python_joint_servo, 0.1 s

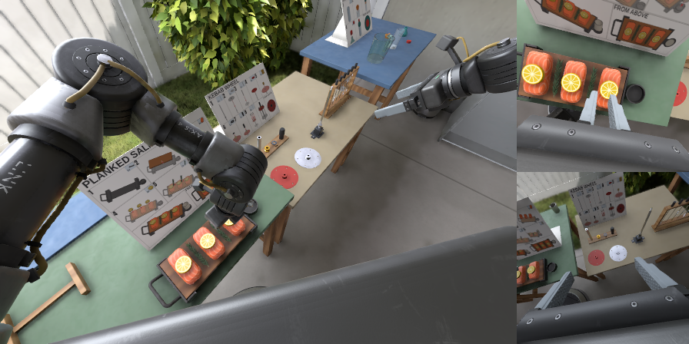R joints -9 103 7 115 -40 10 -85, 505 -469 375, 57 34 -75, 51 -86 0, 110. L joints 96 -15 -121 112 -73 -12 72, 389 26 148, 24 17 -96, 58 -81 0, 21. Torso joints 902. Base. Camera 120 -15 727, 56 -13 -82, -22 -98 0
right.servo_j([-0.154, 1.796, 0.122, 2.004, -0.706, 0.175, -1.487])
right.gripper.move(0.110)
left.servo_j([1.679, -0.258, -2.119, 1.963, -1.283, -0.209, 1.255])
left.gripper.move(0.021)
torso.move(0.902)
base.move(0.000, 0.000, 0.000)

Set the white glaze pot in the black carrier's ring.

right.servo_j([-0.353, 1.988, 0.205, 1.944, -0.676, 0.248, -1.392])
left.servo_j([1.680, -0.257, -2.118, 1.962, -1.282, -0.209, 1.254])
base.move(0.000, 0.000, 0.001)
